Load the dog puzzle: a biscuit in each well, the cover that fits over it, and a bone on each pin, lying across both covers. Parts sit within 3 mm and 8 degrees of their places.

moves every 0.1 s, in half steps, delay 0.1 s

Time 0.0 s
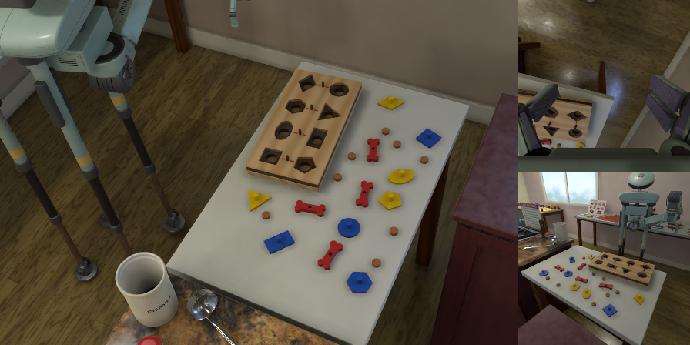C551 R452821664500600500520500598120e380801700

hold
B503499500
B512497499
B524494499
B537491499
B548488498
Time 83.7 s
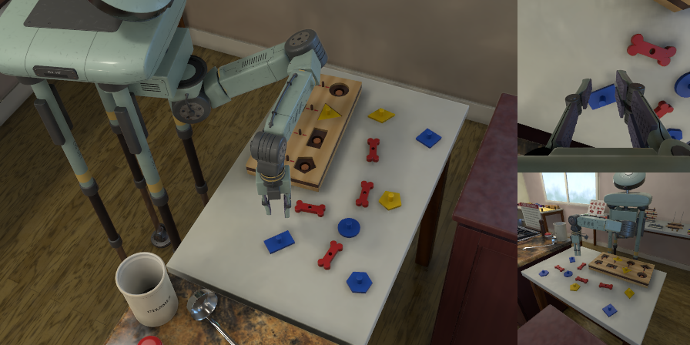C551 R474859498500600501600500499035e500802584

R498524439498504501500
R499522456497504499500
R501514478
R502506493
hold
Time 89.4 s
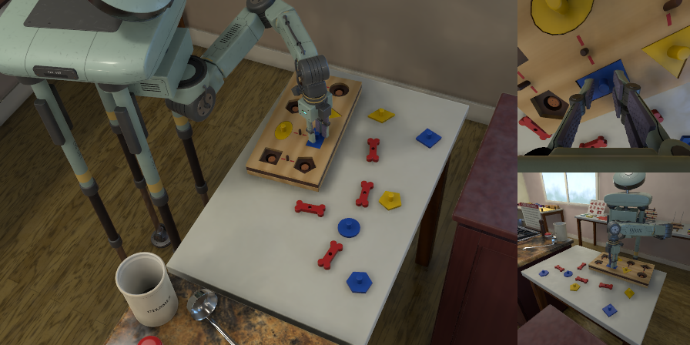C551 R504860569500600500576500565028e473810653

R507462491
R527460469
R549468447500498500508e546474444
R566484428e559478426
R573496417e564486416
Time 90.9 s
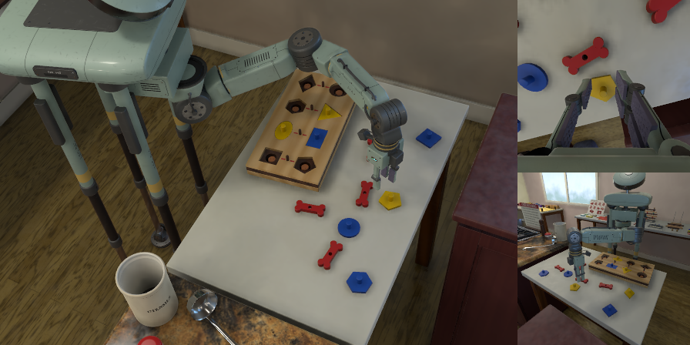C551 R546860521499600500573501568036e502809598

R518518485
R507508495
hold
hold
R500516500
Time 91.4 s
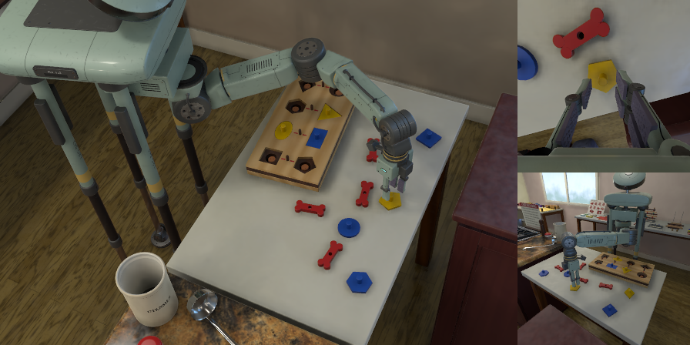C551 R551863517500600500573500568036e503812593

R499532498
R499532498
R501520497500498500473
R500510500
R500506500500500500500
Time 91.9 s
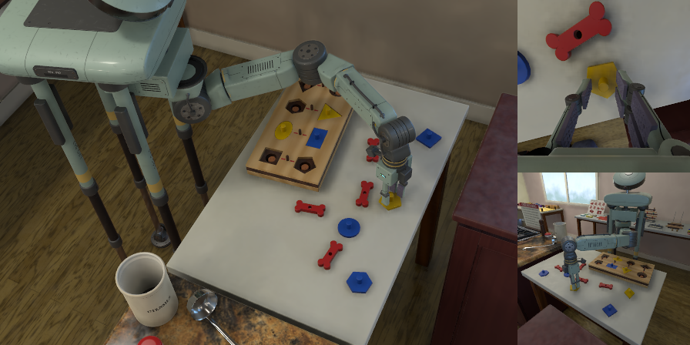C551 R551869516500600500573500568035e504815593

hold
hold
hold
R496482501
R489464506
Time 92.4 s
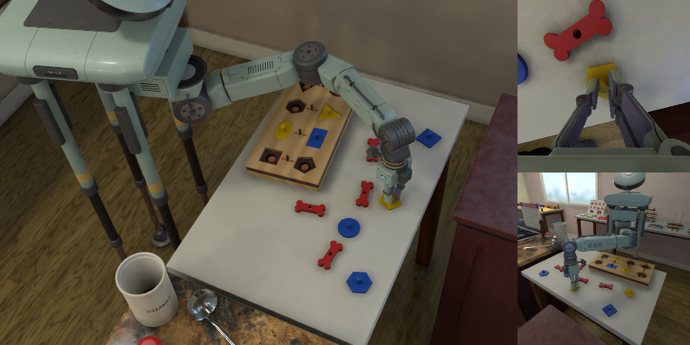C551 R551870516500600500573500568014e504815593

R470456517500496500500e490468527
R446458527500492500500
R427462538500492500500
R415466542501490502500e478472571
R410470546501490502500e475470568
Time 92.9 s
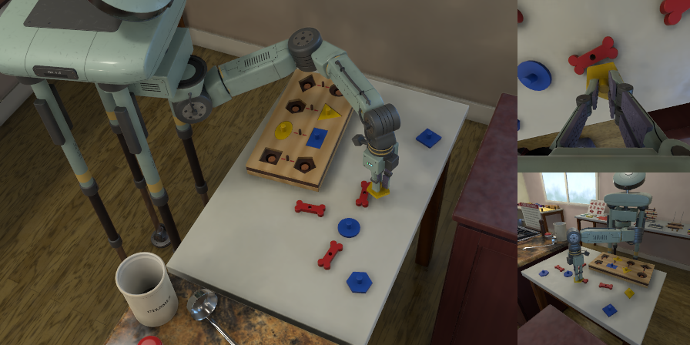C551 R540860521501600500570500571014e501809603

R408472545501490502500e472472565
R408474545501490502500e469476564
R410478546501488504500e468478560
R406480547501488504500e466480561
R408482545501490502500e465482557
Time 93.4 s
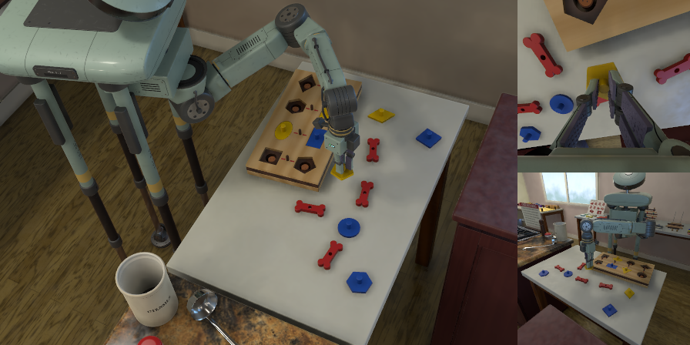C551 R517853533501600500563499578014e493801620

R415488542501490502500e467486550
R426494536501492502500e469490545
R444502528499494504500e477496531
R460508520501494502500
R480506509501496502500
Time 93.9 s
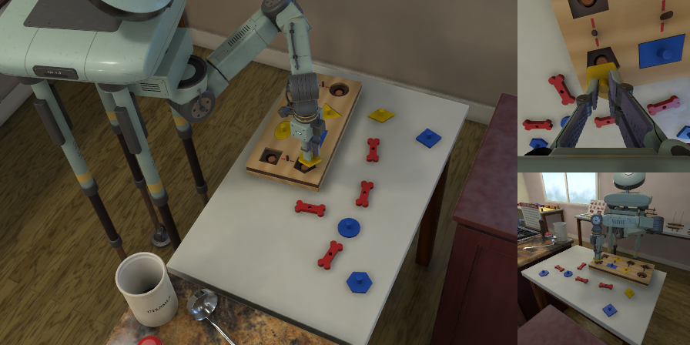C551 R497850543501600500556500583014e485798633

R492502503
hold
hold
R500518500500502500500
R499534498
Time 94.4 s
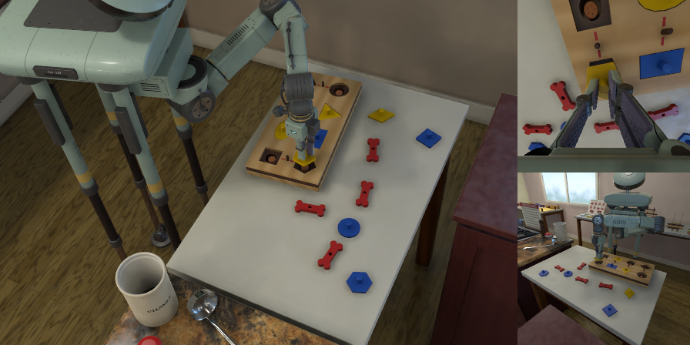C551 R494851545500600500555500584014e484798634

R499538498500502500500
R500528500
R498520501
R500516500
R500510500
